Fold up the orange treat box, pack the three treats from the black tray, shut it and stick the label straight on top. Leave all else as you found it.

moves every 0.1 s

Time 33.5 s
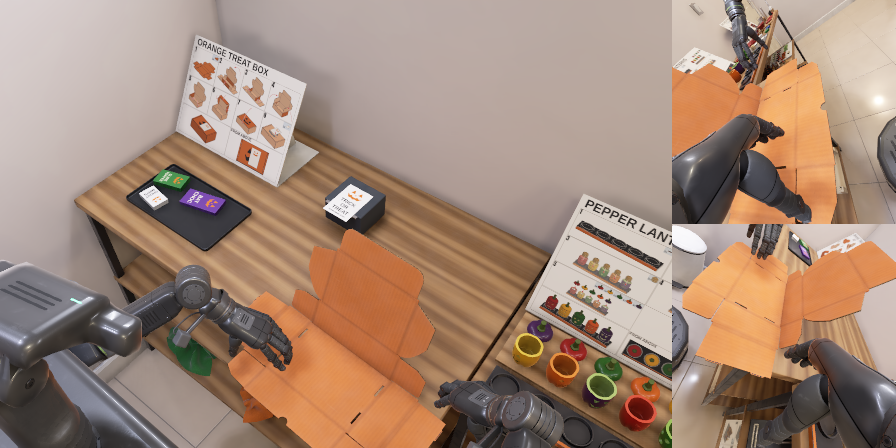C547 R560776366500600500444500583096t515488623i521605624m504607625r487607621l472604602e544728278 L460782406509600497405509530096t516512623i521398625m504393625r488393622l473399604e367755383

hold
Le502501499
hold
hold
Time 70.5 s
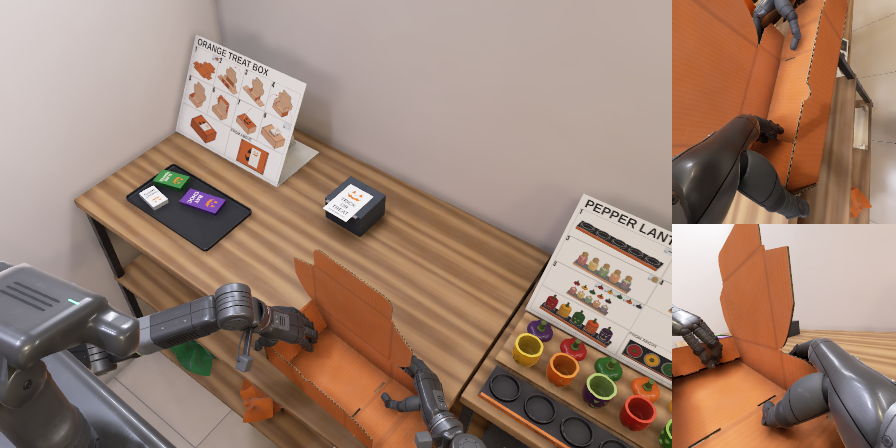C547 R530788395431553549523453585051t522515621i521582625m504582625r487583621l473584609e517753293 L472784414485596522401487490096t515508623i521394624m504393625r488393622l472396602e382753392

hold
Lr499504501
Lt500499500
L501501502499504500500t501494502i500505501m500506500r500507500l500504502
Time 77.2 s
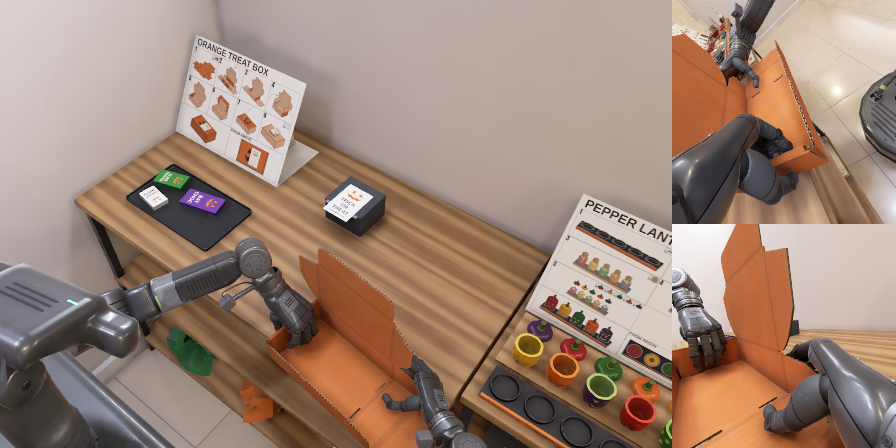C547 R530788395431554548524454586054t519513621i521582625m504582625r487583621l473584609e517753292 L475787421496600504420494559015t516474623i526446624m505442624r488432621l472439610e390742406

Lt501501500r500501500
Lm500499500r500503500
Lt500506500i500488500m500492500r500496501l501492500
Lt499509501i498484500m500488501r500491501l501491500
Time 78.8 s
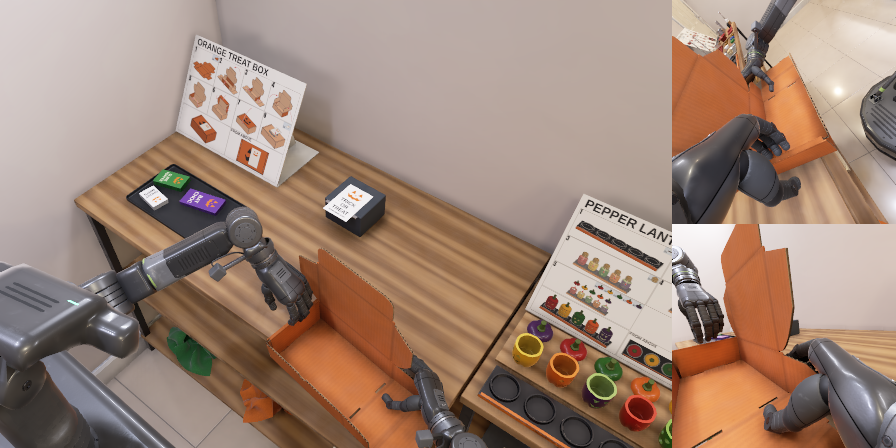C547 R530788395431554548524454586054t519513622i521582625m504582625r487583621l473584609e517753292 L472771428496600504419495559039t515480624i521426625m504426625r488426622l473424609e389736411

L500515502
L501518501
L500520501
Ri501495499 Lm499495502
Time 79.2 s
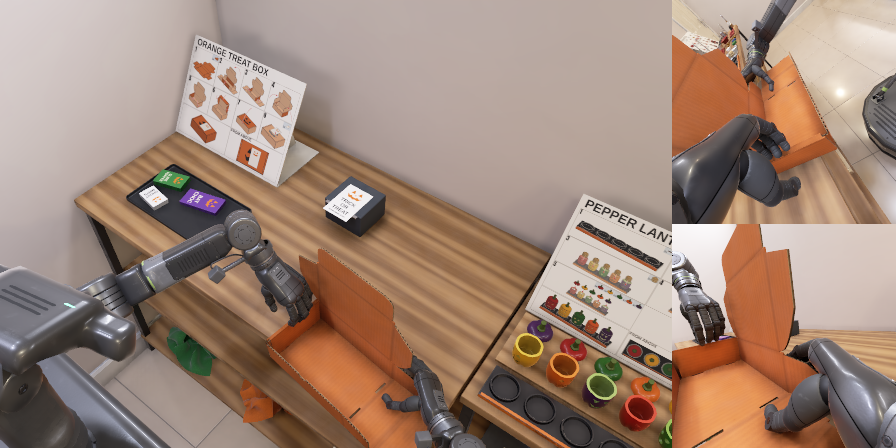C547 R529787395431553549524454585053t518514622i521583626m504582625r487583621l473584609e517753292 L472773428499600503419497559036t515480624i521428624m505432622r488427621l473424609e389737410

Li500497502m499493504r499499501
L497517502r499498501
Lm499491505
Lm499490506
Li500501499m499488506r499496502
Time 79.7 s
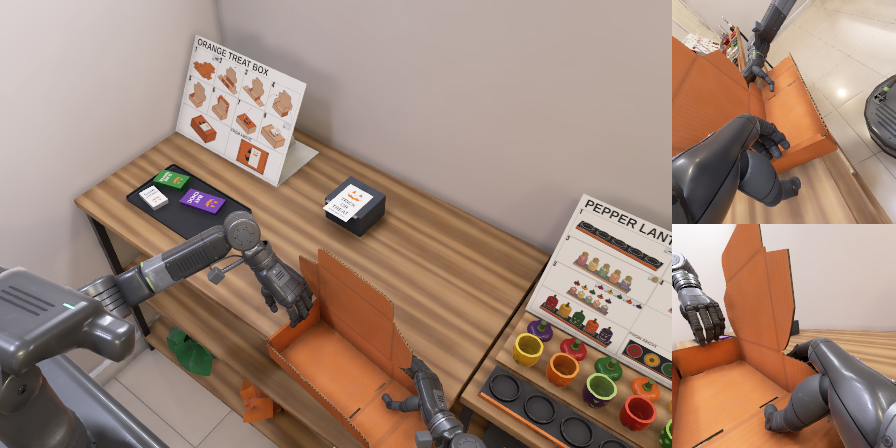C547 R529788395431554548524454586053t518514622i521583625m504582625r487583621l473584609e517753293 L472773428500600503420498559037t515480624i521424626m504432622r488428621l473424609e389737410

L497511502t500506500i499495499m499480506r499489502l500494500
Ri501494500 L498503502t500508501i499492499m498475506r499487502l500492500
L499495501t500507500i499492499m498474504r499487501
L502488499i500497500m498475503r500489500
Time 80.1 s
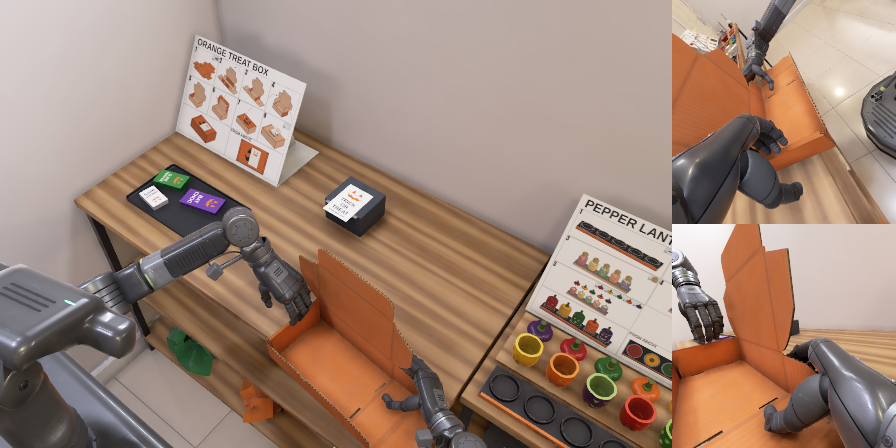C547 R530787395431554548524454586054t518512621i521581625m504582625r487583621l473584609e517753292 L471771429497600503419496559057t515488624i520417625m503414627r487414623l473416609e388736411

L512488492500501502500i501500500m499478502r501499499
L526494483500502501500i501502500m501505499r501504499
L535501476500503500500m502514498
Ri502495499 L537503476500503500500i500501500m501514498r500503500
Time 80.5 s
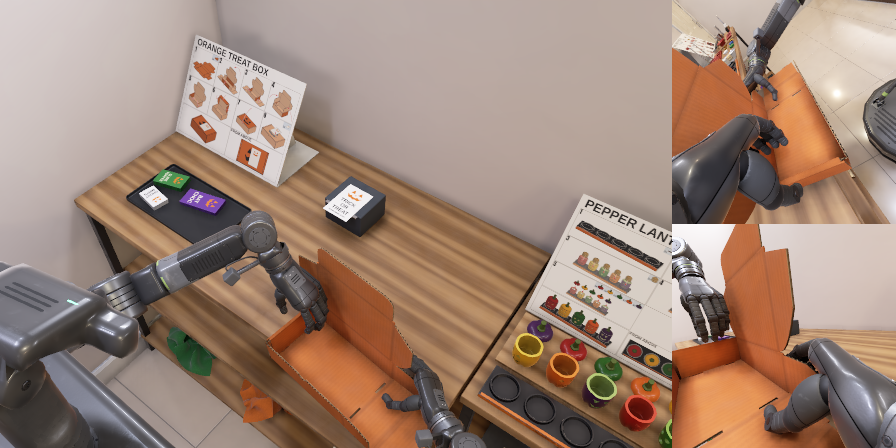C547 R530787395431554548524454586054t518513621i521581626m504582625r487583621l473584609e517753292 L482769421496600503421495562058t515488624i521418625m504414626r488417622l473416609e396736411

L533510479500503500500
L525520484500502500500
Ri501496500 L515532490500502500500m500501500
Rt475492496 L506539497500503499500
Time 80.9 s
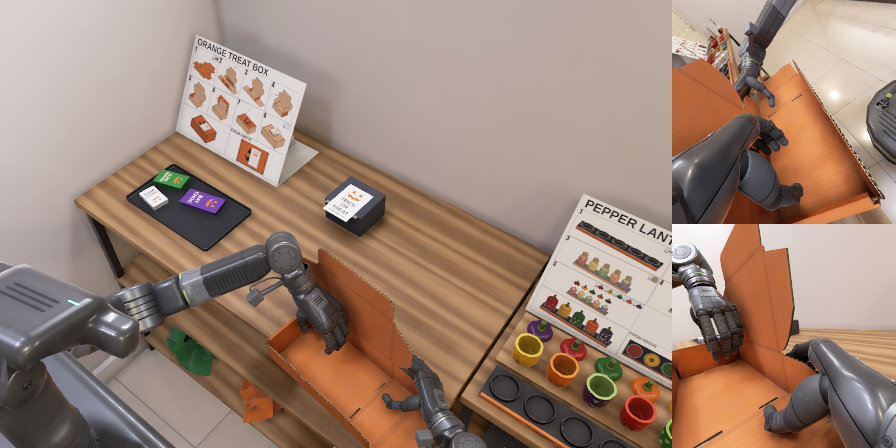C547 R530788395430554548524454586054t519513621i522582625m504582625r487583621l473584609e517753292 L491780415496600503424495564056t515488624i521418625m504418625r488417622l473416609e405738407

L502536501
L500527501
L500520501500500500500
L501518500
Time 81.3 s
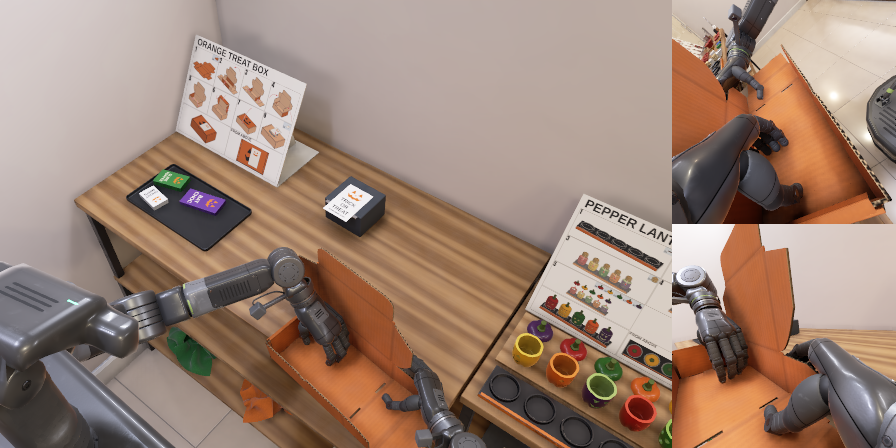C547 R529788395431554548524454586054t518513621i521582625m504582625r487583621l473584609e517753292 L491790415497600503425496566054t515488624i521420625m504419625r488417622l473416609e406741404

L500516501
hold
Ri501495500 Li499496501m500496501
hold
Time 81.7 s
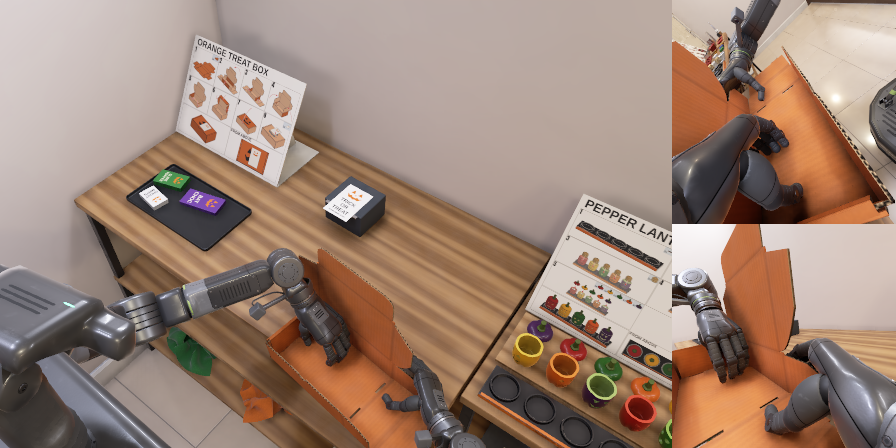C547 R529788395431554548524454586054t518513621i521583625m504582625r487583621l473584609e517753292 L492790415499600501425499566052t515488624i522421624m504421624r488417622l473416609e406741403

Rt475489497i501498500m500504500r500503500l500501500 Li499495502m500495502
R501502499t475484497i501505501m500510500r500509500l500506500 L498515502i499494502
R505488497t474478496i501513501m500515500r500514500l500511498 Li498493502m500494502
R517482487t476473495i501520500m500517500r500517500l500513496
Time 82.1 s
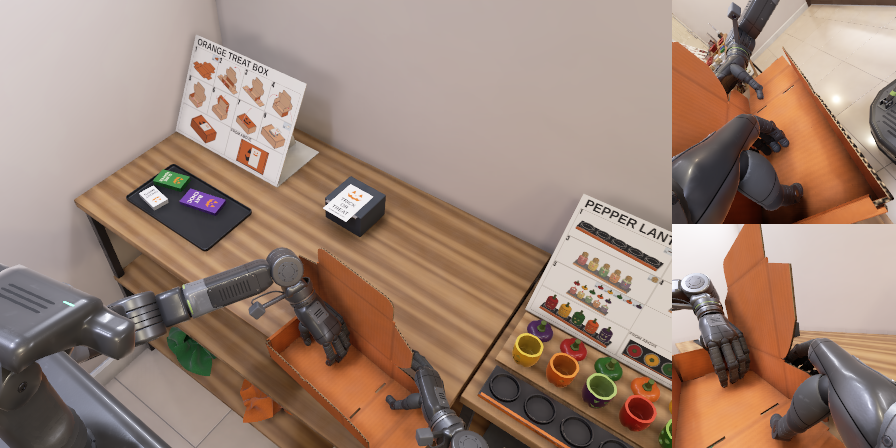C547 R530783394431554548523454586075t502503621i522592626m504594626r487594622l473593608e518753291 L492790415500600501425499566053t515488624i522421625m504420625r488417622l473416609e406741403

R530484474t484473493m500515500r500515500l500512495 Li498492501m499494501
R535490464501500499500t491481494i499509499l499509495
R532495459500500498500t503491498i499504499e513492471 Lm499494501
R520498456499503494500t510498502 Li497491500
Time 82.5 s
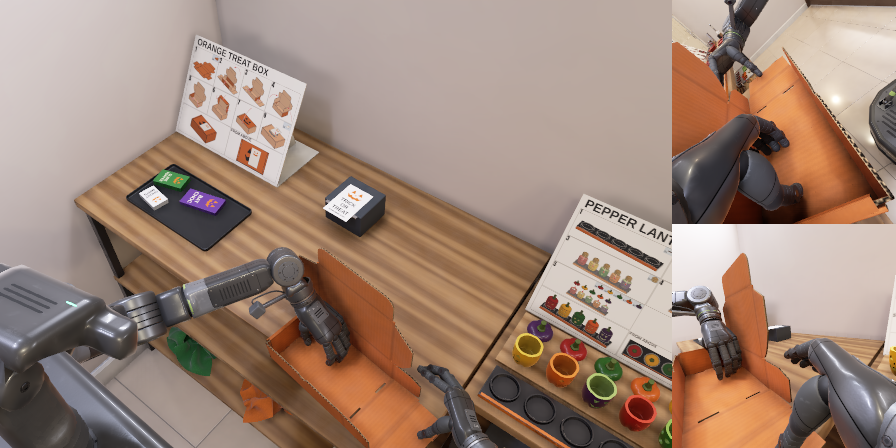C547 R543779378433557549522453585096t495481617i521604625m504606626r487606622l473601604e523750281 L492790415500600501425499566054t515488624i522421625m504418625r488417622l473416609e406741404

R504499455497506490500t517503506 Li497490500m500495501
R486501456496507487500t516506505 Li497489500
R475501458496507486500t512505504
R468504461496508486500 Li497488501
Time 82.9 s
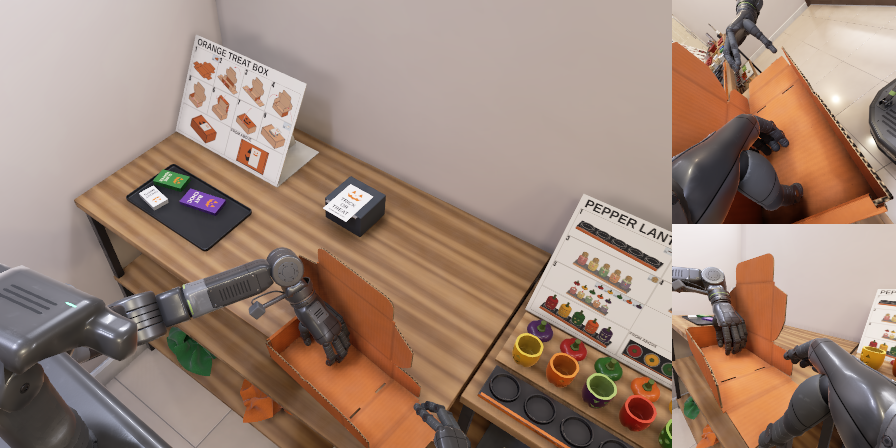C547 R537780359452571552522453585096t514487622i521603625m504606626r487606622l473601604e518749254 L492790415500600501425499566054t515488624i522421625m503418625r488417622l473416609e406741404

R466507464497508486500e474486442
R464511467497507486500e472483448 Li496488501
R463515469496507486500e470483455 Li496487500
R462518473496508486500 Lm501497501
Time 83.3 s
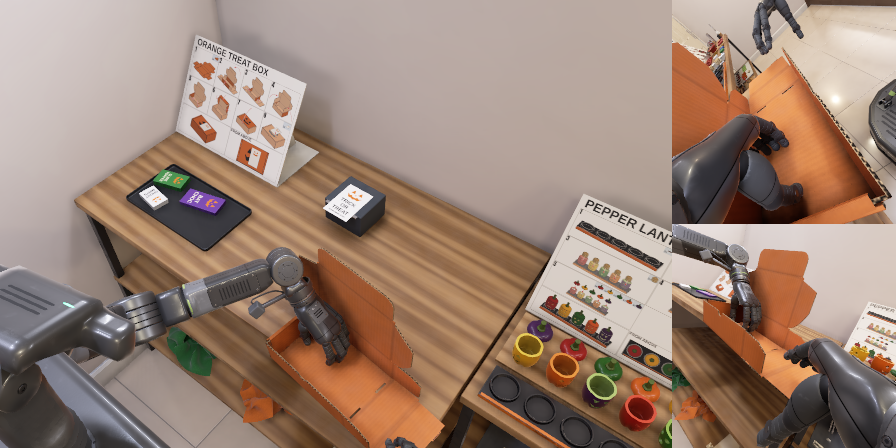C547 R522786344475582552522453585096t515488623i521603625m504606626r487606622l473601604e506742231 L491790415500600501425499566055t515488624i521420626m504417625r488417622l473416609e406741404

R459519477496508487500 L499516501
R459516491497507488500e447506486 Li497486499
R464513507497506488500e426525507 Lm501498501
R468512518496506489500e418529523 Li497485499
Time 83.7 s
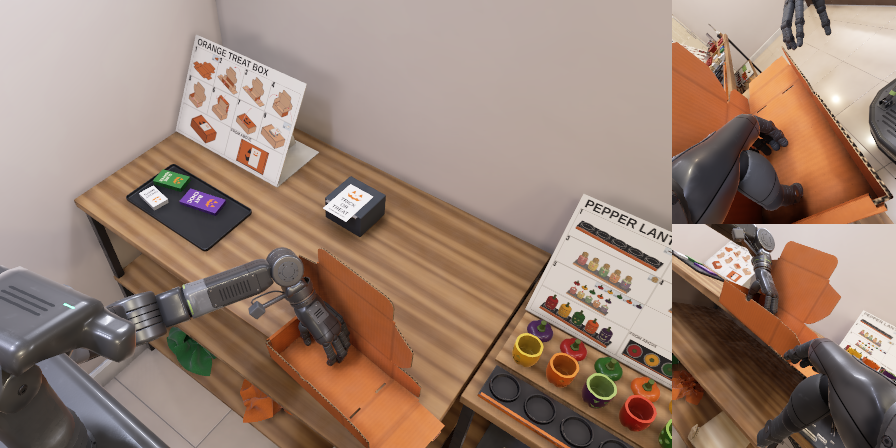C547 R506792342496586550523452585096t515488623i521603625m504606626r487606622l473601604e483745225 L492790415500600501425499566056t515488624i520419625m504417625r488417622l473416609e406741404

R470511527496506488500e419525536 Lm500498502
R472509534496507487500e423519545 Lm500499502
R495505526497505491500e466513530
R523501511e516509509 Li499491500m499499502
